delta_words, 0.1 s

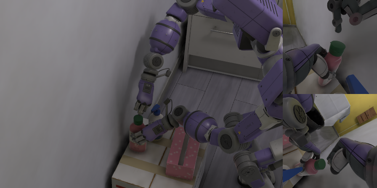R 20 1427 1355, -33 94 -8, -1 -8 -100, 0, tips 21 44 80, 17 50 125, 6 44 75, -10 40 66. L 15 1559 1360, -54 70 46, 65 0 76, 48, tips 14 -16 125, 20 -81 126, 3 -77 126, -12 -73 122. Camera 1953, 1 70 72, 100 -2 0

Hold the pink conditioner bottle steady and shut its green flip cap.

R right 16 up 20 away 1 tipaway 0 open 1t500500500i500499499m500500500r500500500 L right 6 up 7 near 5 tipaway 0 open 22t501513500i501487500m500487500r500483500
